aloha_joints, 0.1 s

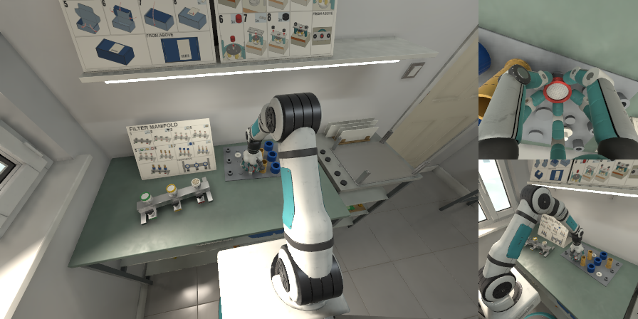R joints 0 40 102 0 38 -52, 603 -3 45, 1 0 -100, 63 78 1, 37, tips 0 -27 146, 25 -8 147, 15 21 147, -16 22 147, -26 -8 147. Torso joints 713. Base. Camera 20 173 817, 65 -12 -75, -18 -98 0
[0.008, 0.690, 1.774, 0.005, 0.668, -0.902, 0.24, 0.000, -0.027, 0.146, 0.025, -0.008, 0.147, 0.015, 0.021, 0.147, -0.016, 0.022, 0.147, -0.026, -0.008, 0.147, 0.713, 0.000, 0.000, 0.000]

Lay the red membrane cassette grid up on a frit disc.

[-0.036, 0.636, 1.799, 0.003, 0.699, -0.830, 0.14, 0.000, -0.023, 0.144, 0.017, -0.005, 0.144, 0.010, 0.015, 0.144, -0.011, 0.015, 0.144, -0.020, -0.007, 0.145, 0.713, 0.000, 0.000, 0.000]
